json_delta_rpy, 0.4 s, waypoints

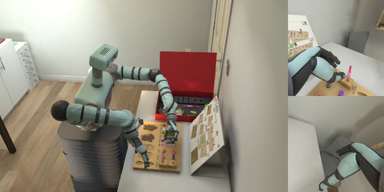R 400 -474 299, 0 0 -100, 64 -77 0, 81, tips 13 -10 103, 18 89 104, 3 90 105. L 507 -216 168, -44 -64 -63, -82 57 0, 24, tips 12 -21 104, 18 -57 105, 3 -58 105. Base. Camera 562 -1288 1266, -13 80 -59, 99 14 -4

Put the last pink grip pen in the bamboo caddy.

{"right": {"position": {"x": 0.2, "y": 0.7, "z": 0.2}, "rotation": {"roll": -0.1, "pitch": 0.0, "yaw": 0.0}}, "left": {"position": {"x": 36.9, "y": 146.1, "z": 3.0}, "rotation": {"roll": 16.4, "pitch": -10.9, "yaw": -17.0}, "grip": 0.32, "thumb": {"thumb_x": 0.1, "thumb_y": 1.0, "thumb_z": -0.2}, "index": {"index_x": 0.0, "index_y": -0.9, "index_z": -0.1}, "middle": {"middle_x": 0.0, "middle_y": -0.7, "middle_z": 0.0}}, "base": {"forward": 0.0, "left": 0.1, "turn_left": 0.0}}
